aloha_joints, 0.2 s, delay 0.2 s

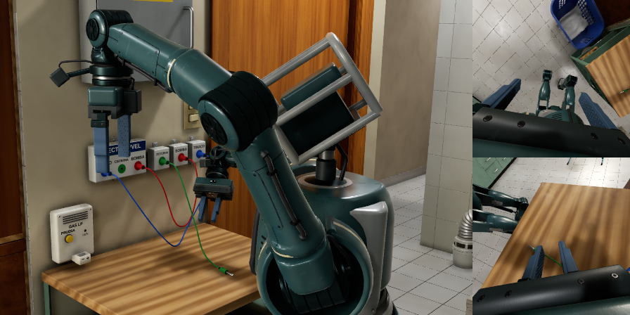R joints 67 94 -72 68 -43 99 -106, 333 -539 144, 10 71 -70, 99 -14 0, 29. L joints 160 22 -128 76 -31 106 -140, 387 154 468, 0 0 -100, 0 -100 0, 110. Torso joints 231. Base. Camera 85 1125 690, 10 -97 -21, -99 -10 2
[2.785, 0.381, -2.226, 1.321, -0.534, 1.849, -2.438, 1.00, 1.161, 1.635, -1.261, 1.189, -0.747, 1.734, -1.847, 0.26, 0.231, 0.000, 0.000, 0.000]

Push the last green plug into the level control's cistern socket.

[2.785, 0.381, -2.226, 1.322, -0.534, 1.850, -2.438, 1.00, 1.129, 1.579, -1.268, 1.212, -0.833, 1.848, -2.062, 0.26, 0.231, 0.000, 0.000, 0.000]
